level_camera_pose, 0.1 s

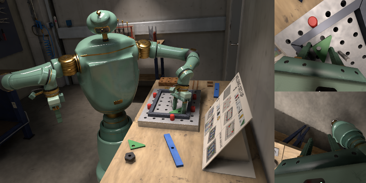R -428 503 871, 0 100 -1, -40 1 91, 50. L 167 617 1029, -19 98 -10, -47 0 88, 62. Base. Camera 674, -4 42 91, 99 10 0
R393626468500600499460501591050 L542654507481598490453500588062 B500500500

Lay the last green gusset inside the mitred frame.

L539647505483598489444500583062
